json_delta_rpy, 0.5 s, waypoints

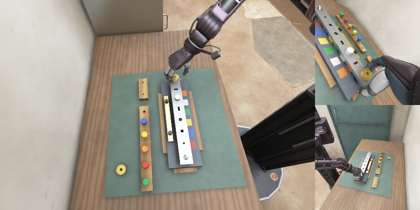R 299 -457 82, 0 0 -100, 98 -20 0, 49, tips 13 10 105, 21 71 106, 5 72 106, -9 34 55, -18 33 49. Base. Camera 574 -166 599, -24 -40 -89, -82 56 -3

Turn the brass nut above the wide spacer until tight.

{"arm": {"position": {"x": -7.6, "y": -14.2, "z": 0.3}, "rotation": {"roll": 0.0, "pitch": 0.0, "yaw": -0.2}, "grip": 0.40, "thumb": {"thumb_x": 0.0, "thumb_y": 0.1, "thumb_z": 0.0}, "index": {"index_x": -1.8, "index_y": -6.3, "index_z": -0.8}, "middle": {"middle_x": 0.1, "middle_y": -4.5, "middle_z": -1.2}, "ring": {"ring_x": -0.1, "ring_y": -0.3, "ring_z": 0.0}, "little": {"little_x": 0.3, "little_y": 0.0, "little_z": 0.0}}, "base": {"forward": 0.1, "left": 0.0, "turn_left": 0.0}}
